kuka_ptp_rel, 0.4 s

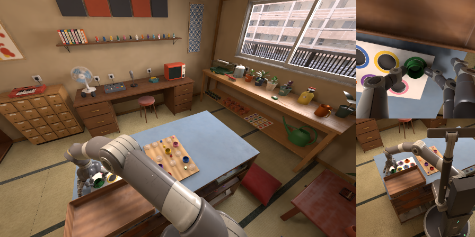R joints -43 61 8 63 -25 65 -77, 534 528 52, -1 3 -100, -35 94 3, 42, tips 0 -34 176, 30 95 176, 0 31 178, -30 97 176. Torso joints 791. Base. Camera 24 135 854, 77 -20 -61, -25 -97 0

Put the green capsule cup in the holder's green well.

PTP_REL {A1 -0.06, A2 0.02, A3 0.00, A4 0.00, A5 0.00, A6 -0.03, A7 0.07}
GRIP(48.6)
SET_thumb({thumb_x 0.0, thumb_y -7.9, thumb_z 0.9})
SET_middle({middle_x 0.0, middle_y 10.9, middle_z 2.2})
